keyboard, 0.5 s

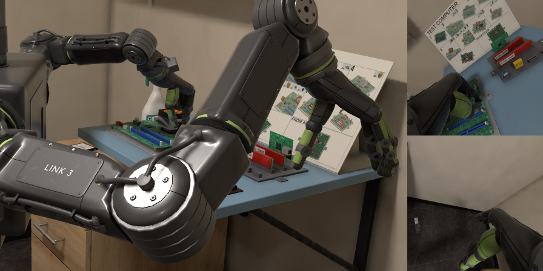R 208 259 789, 0 100 0, 99 0 13, 96, tips 15 -12 123, 21 106 124, 4 106 125, -13 107 122, -28 104 102. L -30 394 1429, 5 100 4, -77 7 -63, 2, tips 15 -34 124, 16 -57 126, 7 -44 65, -10 -43 57, -22 -42 52. Base. Camera 1253, 2 28 96, 100 -7 0

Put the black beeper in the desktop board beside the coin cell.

R> a1 L> a96 w76 x1 middle 0 0 1 ring 0 0 1
